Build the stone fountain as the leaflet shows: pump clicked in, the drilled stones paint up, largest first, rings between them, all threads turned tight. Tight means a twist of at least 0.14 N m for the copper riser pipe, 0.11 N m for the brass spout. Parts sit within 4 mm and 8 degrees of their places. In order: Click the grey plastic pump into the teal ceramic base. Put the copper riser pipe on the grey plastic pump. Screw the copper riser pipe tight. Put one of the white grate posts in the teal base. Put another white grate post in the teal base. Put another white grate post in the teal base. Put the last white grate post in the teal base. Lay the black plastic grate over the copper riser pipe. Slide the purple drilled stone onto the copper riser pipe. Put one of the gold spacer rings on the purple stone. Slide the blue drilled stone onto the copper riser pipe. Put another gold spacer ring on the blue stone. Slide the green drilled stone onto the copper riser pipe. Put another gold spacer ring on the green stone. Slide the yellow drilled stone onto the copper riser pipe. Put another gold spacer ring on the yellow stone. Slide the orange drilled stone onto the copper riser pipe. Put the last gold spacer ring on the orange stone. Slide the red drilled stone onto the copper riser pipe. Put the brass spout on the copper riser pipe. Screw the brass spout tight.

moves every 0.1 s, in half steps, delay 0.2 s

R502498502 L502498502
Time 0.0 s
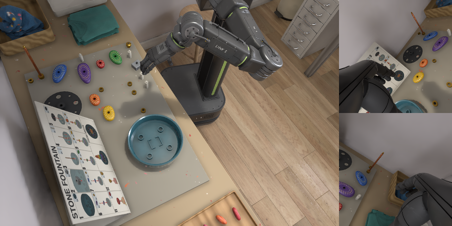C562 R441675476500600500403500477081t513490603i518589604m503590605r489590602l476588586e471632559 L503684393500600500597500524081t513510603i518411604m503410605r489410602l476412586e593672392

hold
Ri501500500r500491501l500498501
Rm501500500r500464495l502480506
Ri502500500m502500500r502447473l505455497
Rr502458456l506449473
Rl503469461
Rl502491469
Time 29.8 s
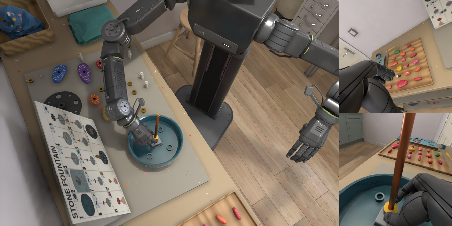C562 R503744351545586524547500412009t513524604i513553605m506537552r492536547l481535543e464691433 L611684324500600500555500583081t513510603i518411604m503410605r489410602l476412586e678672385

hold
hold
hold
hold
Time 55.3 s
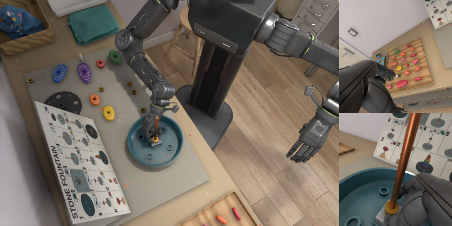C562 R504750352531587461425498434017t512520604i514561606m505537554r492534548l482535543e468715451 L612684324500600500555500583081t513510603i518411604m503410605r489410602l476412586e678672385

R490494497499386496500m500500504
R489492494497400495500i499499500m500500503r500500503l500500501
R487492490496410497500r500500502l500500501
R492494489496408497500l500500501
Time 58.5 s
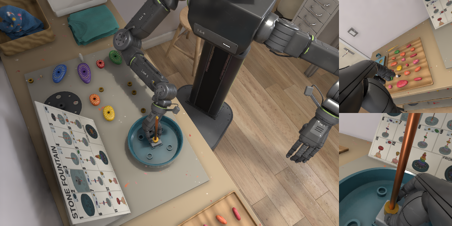C562 R504749352524586456414498449011t512523604i513556606m506537554r492534548l482534543e471715447 L611684324500600500555500583081t513510603i518411604m503410605r489410602l476412586e678672385

R498498502500484500500t501499500i501502500
R496500499500454500500t501496500i500504500m500500501l500500501
R494502497502414500500t500494500i499505500m500500504r500500503l500500503e436442527
R494502497502384500500t500495500m500500505l501499503
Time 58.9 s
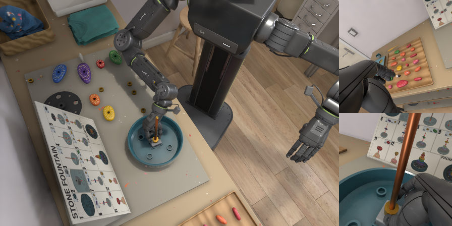C562 R504749352527587458417498444014t512521604i514559606m506536554r492533549l482533544e470714448 L612684324500600500555500583081t513510603i518411604m503410605r489410602l476412586e678672385

R494496497500378498500m500500505l501500504
R492494499499386496500m500500504r499501503l500500503
R491494495497402495500i499500500m500500503r499501503
R489494490497414495500
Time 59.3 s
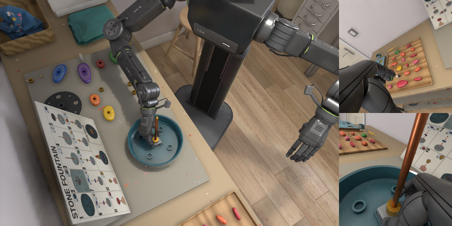C562 R504750353546588484466500406021t512517604i513563606m506536560r492533553l482533548e459700449 L611683325500600500555500583081t513510603i518411604m503410605r489410602l476412586e678672385

R490494488496416497500i499499499l500500501
R494492487496404497500r500500501
R501490492497392495500t500505500i500495500
R507492495497392495500i500496500
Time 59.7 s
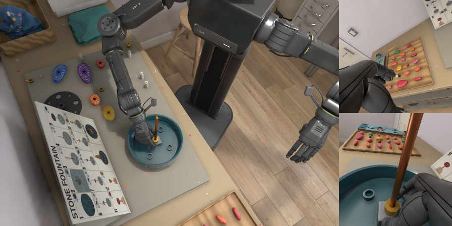C562 R503750352548587508514501401020t512516604i512562605m506536562r491534555l482533550e459694441 L612684324500600500555500583081t513510603i518411604m503410605r489410602l476412586e678672385

R508492497495408493500t500505500i500496500
R508492499497440495500t500504500i500495500
Rt500504500
R501496504t500499500i500496500
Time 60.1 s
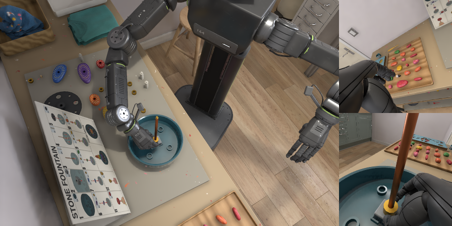C562 R503750351541586530561498421013t512522604i512557605m506536562r491534555l482533550e471696427 L612684324500600500555500583081t513510603i518411604m503410605r489410602l476412586e678672385

Ri501495500
Rt501505499i501495499
Rt501511497i502490497m500500498r500500498l501500499
R499500504500510500500t502516496i503485495m500500497l501500498
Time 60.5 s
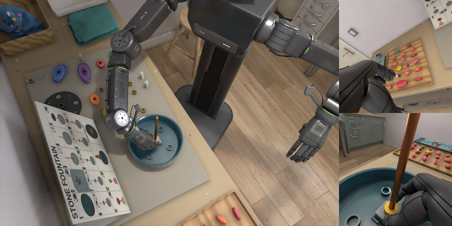C562 R503749351539586532565498424011t512522604i513555606m506536562r491534555l482533550e473696425 L611684324500600500555500583081t513510603i518411604m503410605r489410602l476412586e678672385

R497500506500534500500i502485495r500500497e464502541
R495500507500564502500t501515496m500500497l501500498
R494500511500592502500r500500498l501500498e420486592
R494500513498608500500m500500497r500500498e421464588
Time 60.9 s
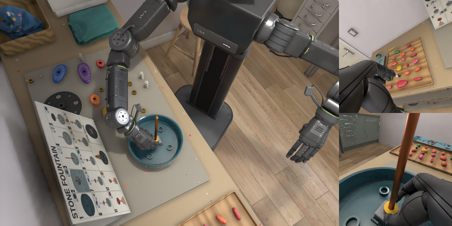C562 R503750351543587526553499415009t513523604i513554605m506536559r492534553l483533548e468696431 L611684324500600500555500583081t513510603i518411604m503410605r489410602l476412586e678672385

R498500514496604497500r500500498l500500498e438458568
R502500514497596495500e459480559
R506498515497588493500m500500498r500500498l500500498e484526552
R506498513497590495500e507566551
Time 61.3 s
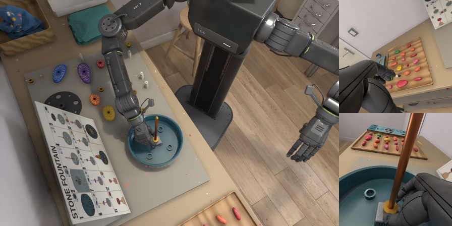C562 R503750352548588500500500400009t514524604i513554605m506536556r492533550l482533545e457691443 L612684324500600500555500583081t513510603i518411604m503410605r489410602l476412586e678671385

R507498511496602499500e533598541
R505498509496620501500t501512497m500501499r500501499l500501499e556610518
R503498507494624501500e566594491
R503496507492616501500
